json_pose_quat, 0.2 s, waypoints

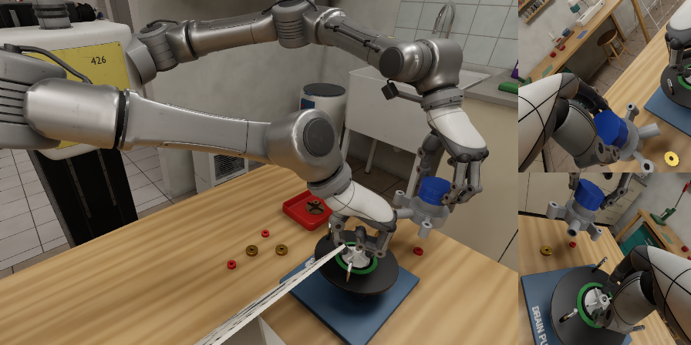R 788 113 92, 0 0 -100, 86 51 0, 15, tips 15 29 134, 16 73 135, 7 48 77, -11 43 71. L 853 292 153, 0 0 -100, -87 50 0, 47, tips 13 -16 134, 26 -79 136, 7 -80 136, -11 -47 60. Base. Camera 899 -278 477, -55 65 -53, 76 65 0
{"right": {"position": [0.788, 0.113, 0.092], "rotation": [0.002, 0.496, 0.868, -0.001], "gripper": 0.015, "thumb": [0.015, 0.029, 0.134], "index": [0.016, 0.073, 0.135], "middle": [0.007, 0.048, 0.077], "ring": [-0.011, 0.043, 0.071]}, "left": {"position": [0.853, 0.292, 0.153], "rotation": [0.002, 0.502, -0.865, -0.001], "gripper": 0.047, "thumb": [0.013, -0.016, 0.134], "index": [0.026, -0.079, 0.136], "middle": [0.007, -0.080, 0.136], "ring": [-0.011, -0.047, 0.060]}, "base": [0.000, 0.000, 0.000]}

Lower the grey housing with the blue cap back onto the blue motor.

{"right": {"position": [0.788, 0.113, 0.114], "gripper": 0.019, "thumb": [0.014, 0.026, 0.135], "index": [0.016, 0.074, 0.136], "middle": [0.007, 0.048, 0.079]}, "left": {"position": [0.852, 0.290, 0.175], "rotation": [0.001, 0.502, -0.865, -0.001], "gripper": 0.032, "thumb": [0.012, -0.046, 0.127], "index": [0.024, -0.065, 0.133], "middle": [0.006, -0.065, 0.131]}}
